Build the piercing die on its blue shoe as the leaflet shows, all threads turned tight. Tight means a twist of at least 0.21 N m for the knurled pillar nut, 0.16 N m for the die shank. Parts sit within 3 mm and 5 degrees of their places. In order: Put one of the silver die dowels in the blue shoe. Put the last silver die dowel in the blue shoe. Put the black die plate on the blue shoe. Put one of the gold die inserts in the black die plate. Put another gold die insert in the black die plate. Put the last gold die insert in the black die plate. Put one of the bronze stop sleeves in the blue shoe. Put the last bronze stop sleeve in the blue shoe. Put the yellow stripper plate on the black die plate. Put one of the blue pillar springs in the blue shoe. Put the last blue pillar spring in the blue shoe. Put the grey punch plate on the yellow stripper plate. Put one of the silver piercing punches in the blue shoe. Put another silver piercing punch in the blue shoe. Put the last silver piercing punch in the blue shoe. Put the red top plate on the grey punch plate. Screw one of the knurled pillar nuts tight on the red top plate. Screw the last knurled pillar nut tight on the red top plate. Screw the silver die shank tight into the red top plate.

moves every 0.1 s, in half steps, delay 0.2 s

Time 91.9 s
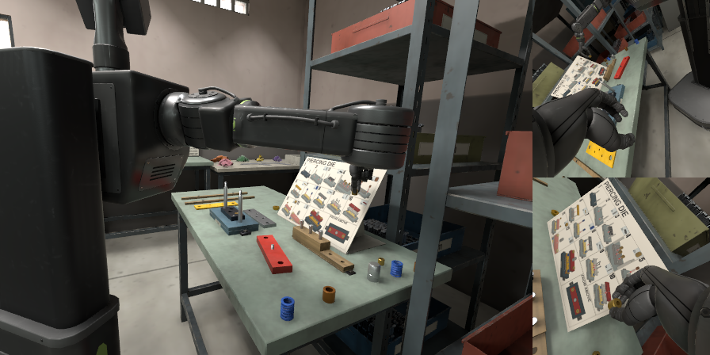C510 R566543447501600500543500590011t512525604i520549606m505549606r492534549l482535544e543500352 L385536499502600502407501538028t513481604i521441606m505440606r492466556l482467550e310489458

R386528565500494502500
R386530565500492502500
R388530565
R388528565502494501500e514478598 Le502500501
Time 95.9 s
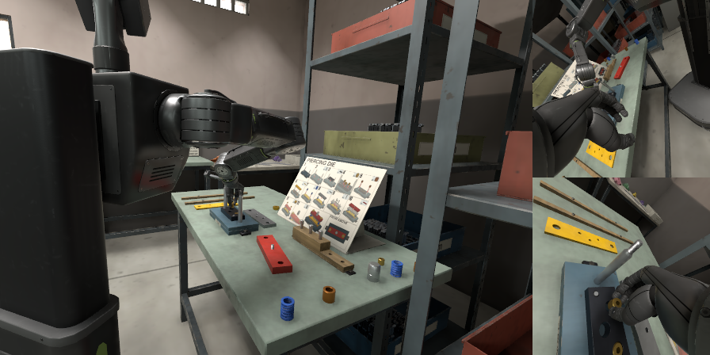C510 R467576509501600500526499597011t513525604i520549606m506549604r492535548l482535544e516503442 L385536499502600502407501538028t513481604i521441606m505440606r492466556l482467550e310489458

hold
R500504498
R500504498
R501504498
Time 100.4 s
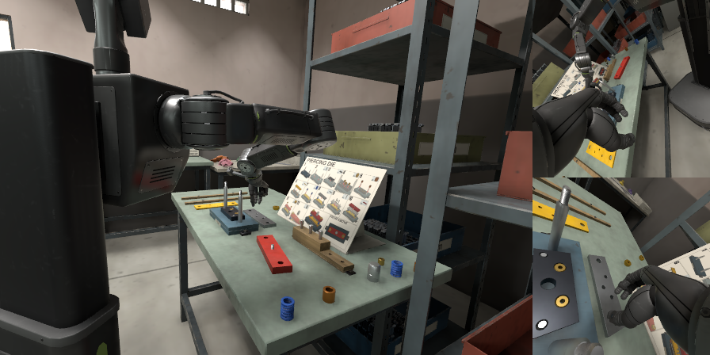C510 R497570494501600500537499593028t513519605i520560606m505560606r492534556l482533550e538498418 L385536499502600502407501538028t513481604i521441606m505440606r492466556l482467550e310490458

R613490433500514500500
R610490427500514500500
R604490420498514500500
R600492415498514500500
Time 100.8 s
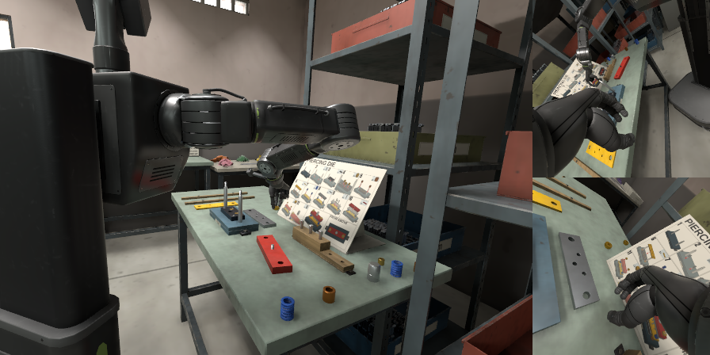C510 R517568483501600501545499589028t513519605i520560606m506560606r492534556l482533550e546497399 L385536499502600502407501538028t513481604i521441606m505440606r492466556l482467550e310489458

R595492410500514500500
R589492403500514498500
R582490399500514498500
R577490396498514500500
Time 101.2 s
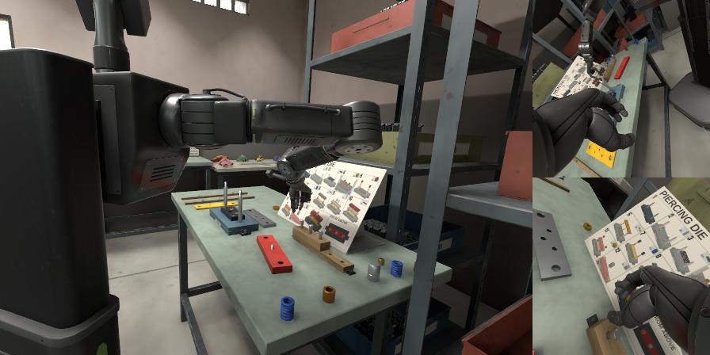C510 R534567468500600500552500585028t513519605i520560606m506560606r492534556l482533550e548498378 L385536499502600502407501538028t513481604i521441606m505440606r492466556l482467550e310489458

R574492393498514500500
R576492392500514500500e468514380
R574492393500514500500e461520386
R574492393500514500500
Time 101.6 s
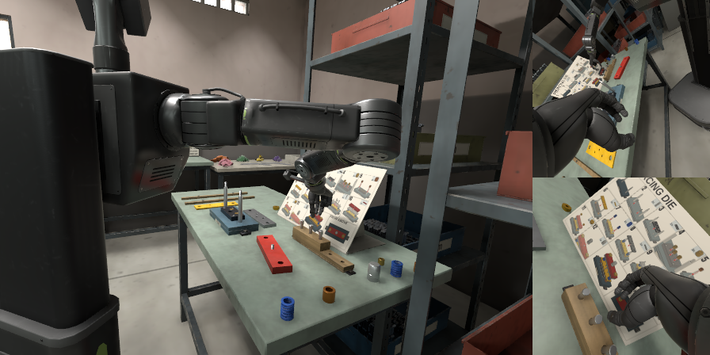C510 R547566451500600500559500581028t513519605i520560606m506560606r492534556l482533550e545500357 L385536498502600502407501538028t513481604i521441606m505440606r492466556l482467550e310489458

R574496393500514500500
R574500393498514500500
R570510400498512500500
R561522413498510500500
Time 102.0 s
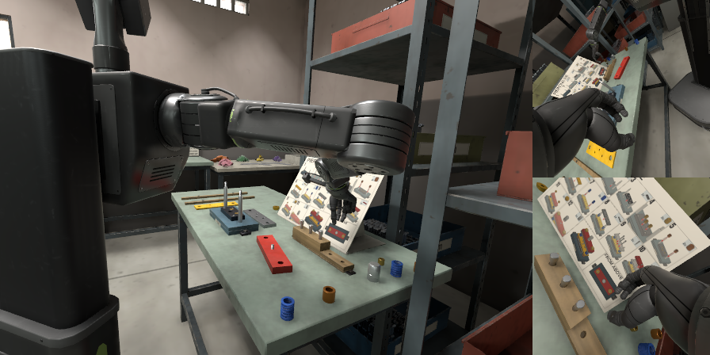C510 R560565432500600500565500576028t513519605i520560606m506560606r492534556l482533550e537503339 L385536498502600502407501538028t513481604i521441606m505440606r492466556l482467550e310489458

R545532433500508498500e475506465
R528536456
R515532476
R506520490500502500500
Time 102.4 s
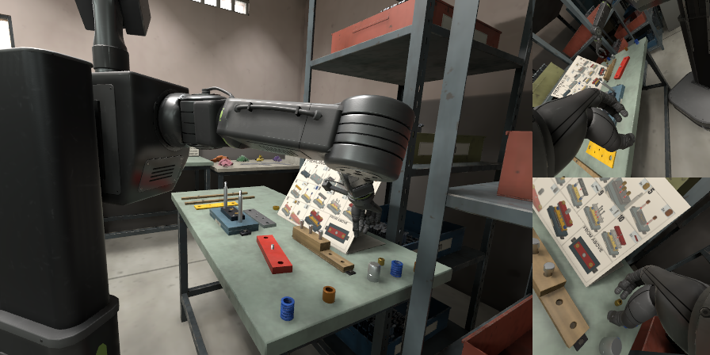C510 R570569418500600500570500572028t513519605i520560606m506560606r492534556l482533550e532503332 L385536498502600502407501538028t513481604i521441606m505440606r492466556l482467550e310489458

hold
hold
hold
hold
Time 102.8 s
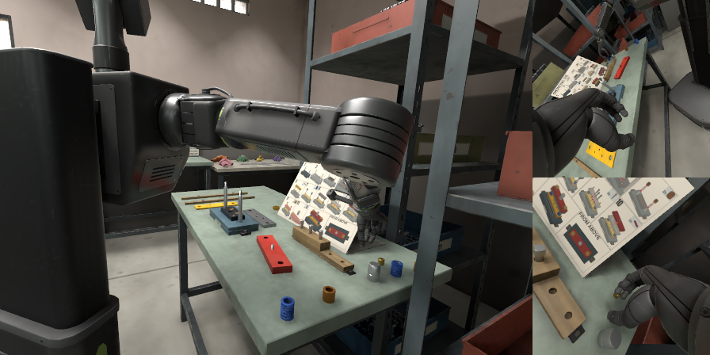C510 R571572417500600500570500571028t513519605i520560606m506560606r492534556l482533550e532503333 L385536499502600502407501538028t513481604i521441606m505440606r492466556l482467550e310489458

hold
R498498499
R496498499
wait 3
L500498498
R498490500e500492502 L500490498e500492500
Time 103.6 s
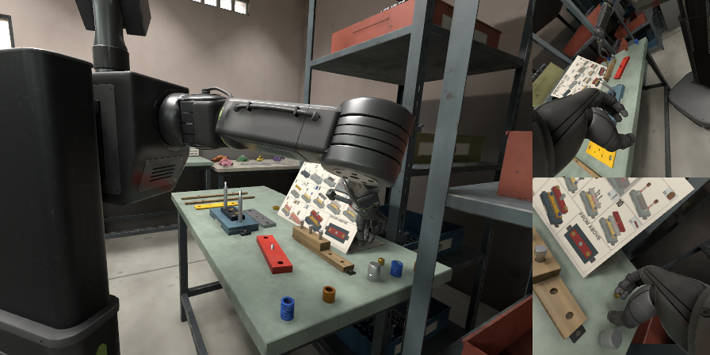C510 R571572417500600500570500571028t513519605i520560606m506560606r492534556l482533550e532503332 L385536499502600502407501538028t513481604i521441606m505440606r492466556l482467550e310489458

R498474500e500476502 L500474498e500476500
R500456498e500456502 L498456499e500456500
R499440496e500444500 L498442499e500444500
R499432496e500440498 L498432499e500440500
R498432499e500442498 L499434496e500442500
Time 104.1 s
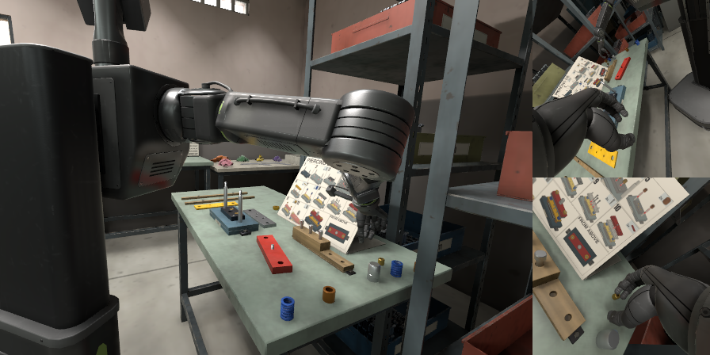C510 R571567417500600500570500571028t513519605i520560606m506560606r492534556l482533550e532498332 L385531499502600502407501538028t513481604i521441606m505440606r492466556l482467550e310483458

R500440498e500446500 L500440498e500444500
R500446500e500446502 L500446498e500446500
R500456498e503448503 L498456499e500448502
R500472498e503462503 L498472499e498464499
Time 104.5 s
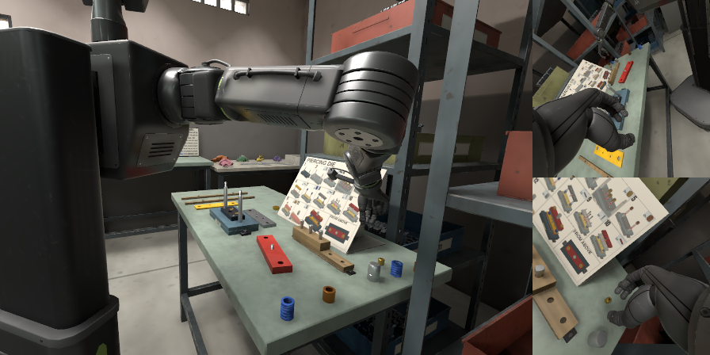C510 R571556417500600500570500571028t513519605i520560606m506560606r492534556l482533550e531488332 L385520498502600502407501538028t513481604i521441606m505440606r492466556l482467550e310474458

hold
hold
L500498498
hold
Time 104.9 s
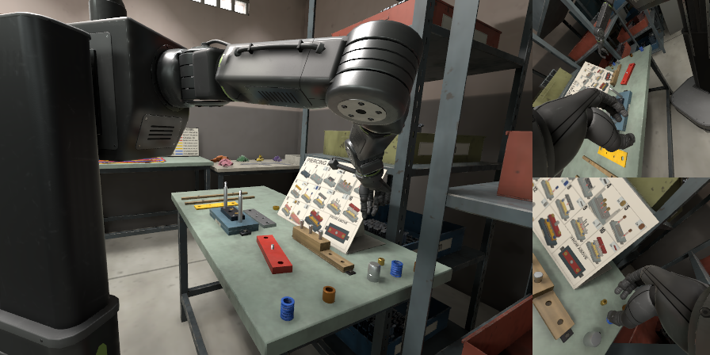C510 R571552417500600500570500571028t513519605i520560606m506560606r492534556l482533550e532483333 L385516499502600502407501538028t513481604i521441606m505440606r492466556l482467550e310469458

R498498499
hold
R502504500
R511518503
R525540508
R539562515
R550578518
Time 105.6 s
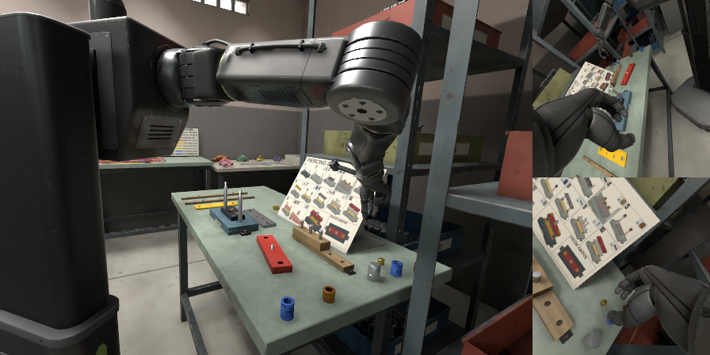C510 R573555417500600500570500571028t513519605i520560606m506560606r492534556l482533550e533483335 L385516498502600502407501538028t513481604i521441606m505440606r492466556l482467550e310469458

R556588519e551486590
R556588517e550484603
R549582517e542490603
R536570514
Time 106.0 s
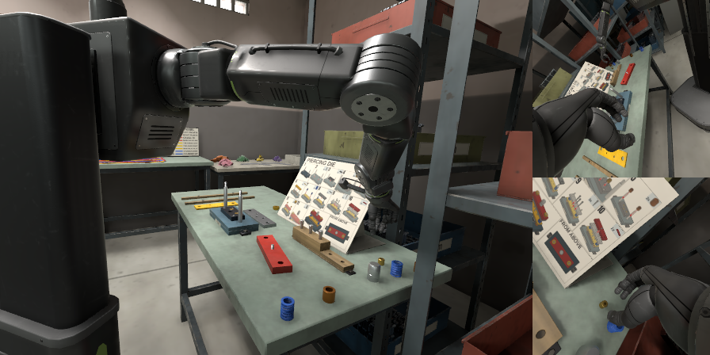C510 R582569421500600500570500571028t513519605i520560606m506560606r492534556l482533550e541481348 L385516499502600502407501538028t513481604i521441606m505440606r492466556l482467550e310469458

R523556509
R509540504
R502522500
R500508498
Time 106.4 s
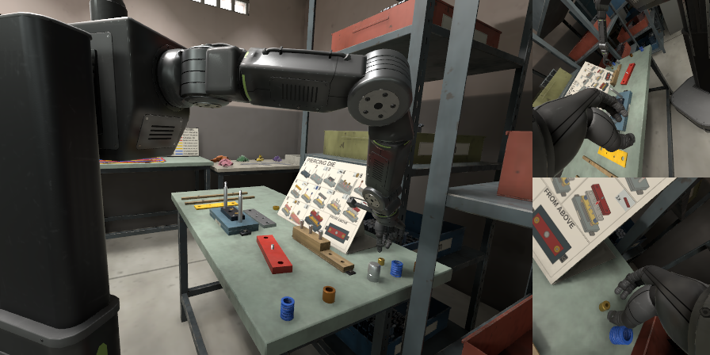C510 R587580423499600500570500571028t513519605i520560606m506560606r492534556l482533550e546482361 L385516499502600502407501538028t513481604i521441606m505440606r492466556l482467550e310469458

hold
hold
hold
R500508502
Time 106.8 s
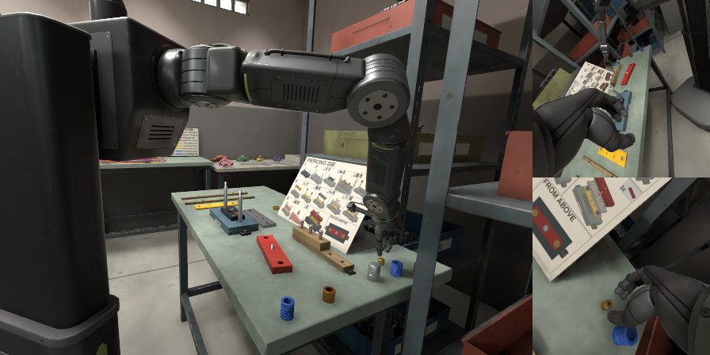C510 R587582423500600500570500571028t513519605i520560606m506560606r492534556l482533550e546482363 L385516498502600502407501538028t513481604i521441606m505440606r492466556l482467550e310469458

R501518504
R501528504
R499532504
R499530502
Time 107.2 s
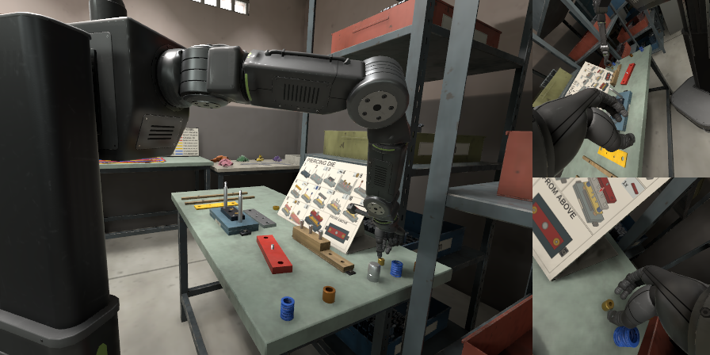C510 R588584423500600500570500571028t513519605i520560606m506560606r492534556l482533550e547483366 L385516498502600502407501538028t513481604i521441606m505440606r492466556l482467550e310469458

R498524500502502500500
R498514499
hold
hold
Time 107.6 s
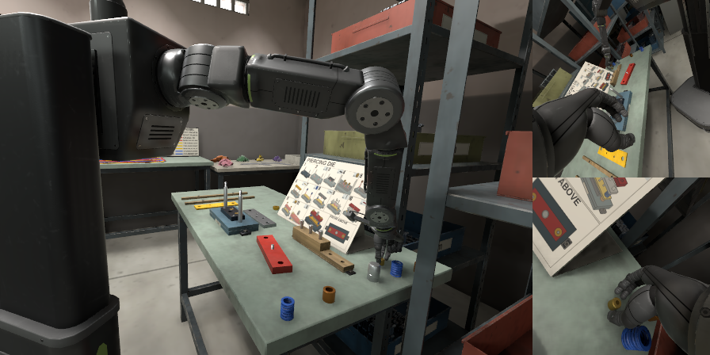C510 R588589424500600500571500571028t513519605i520560606m506560606r492534556l482533550e547486369 L385516499502600502407501538028t513481604i521441606m505440606r492466556l482467550e310469458

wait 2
Rt500506500i499493500m500494500
hold
Ri500493500m500494500
Rt500505500i500493500m500494500
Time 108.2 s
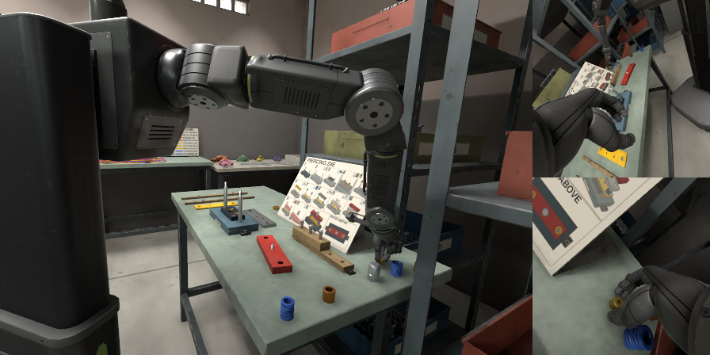C510 R588589424500600500571500570023t513521605i520557606m506557606r492534556l482533550e547486369 L385516499502600502407501538028t513481604i521441606m505440606r492466556l482467550e310469458

Rt500505500i500493500m500494500
Rt500503500i500493500m500494500
Rt500504499i500497499m499498499
Rt501509497i499496498m499497498r500500498l500500498
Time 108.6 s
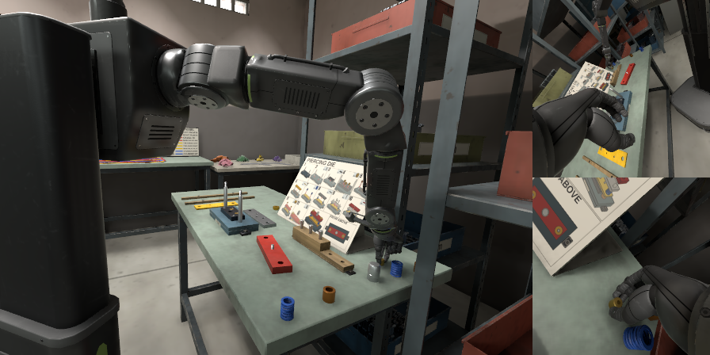C510 R588589424500600501571500570013t513525605i520550607m506551606r492534556l482533550e547486369 L385516498502600502407501538028t513481604i521441606m505440606r492466556l482467550e310469458

R500492498t501510497
R500476498t501512497i499494498m500495498r500500497
R498452500t501510497i499493498l501500498
R494426501
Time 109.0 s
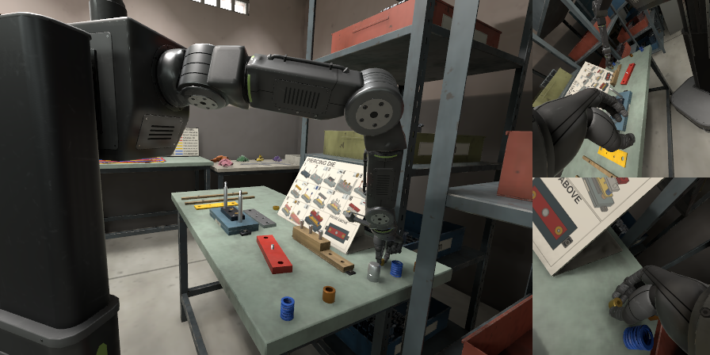C510 R588588424500600500571500570012t513526605i520550606m505551606r492534554l482533548e547485369 L385516499502600502407501538028t513481604i521441606m505440606r492466556l482467550e310469458

R483404506500498500500r499500498l501500498e486474427
R468392514500494500500
R451390525498492500500
R433400537498490500500r500500498l500500498
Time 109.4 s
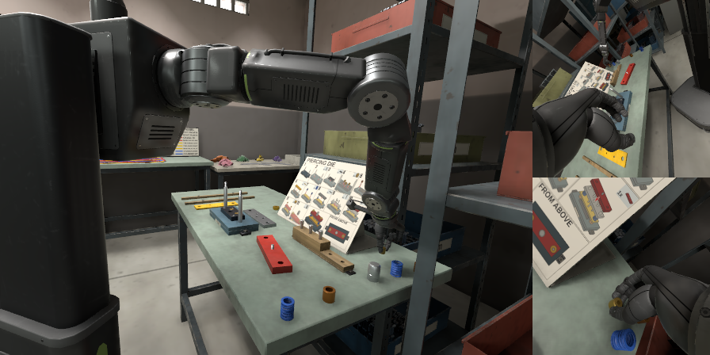C510 R587576425501600501571499570011t513526605i521549606m505550606r492534552l483533546e545481357 L385516498502600502407501538028t513481604i521441606m505440606r492466556l482467550e310469458

R418416549498488500500
R405432557500488500500
R398448563500486500500e506486515 Le502500500
R394460564500486502500e513492528
